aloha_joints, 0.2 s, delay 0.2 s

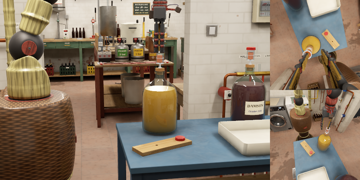R joints -9 21 -2 99 0 63 -147, 605 89 399, -1 0 -100, -41 -91 0, 48. Torso joints 255. Camera 32 -1399 527, 29 94 -20, 96 -29 -1
[-0.152, 0.368, -0.038, 1.720, 0.001, 1.093, -2.564, 0.37, 0.255]

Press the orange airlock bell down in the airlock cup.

[-0.153, 0.372, -0.022, 1.738, -0.002, 1.056, -2.563, 0.37, 0.255]
